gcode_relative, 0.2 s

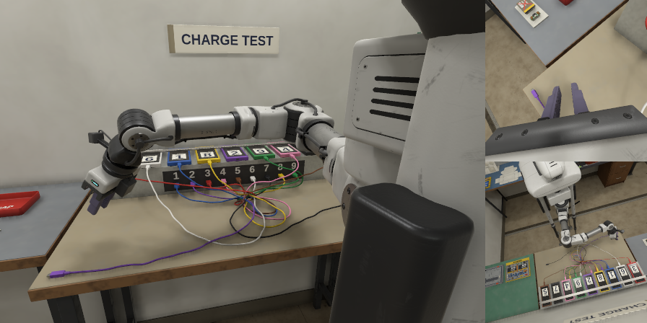R 689 362 110, 37 45 -82, 78 -62 1, 21. Base. Camera 54 271 410, 87 -36 -33, -38 -92 0

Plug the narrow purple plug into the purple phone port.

G91 G1 X-38.2 Y24.5 Z-15.5 A-0.4 B-0.1 C12.2 S20.9
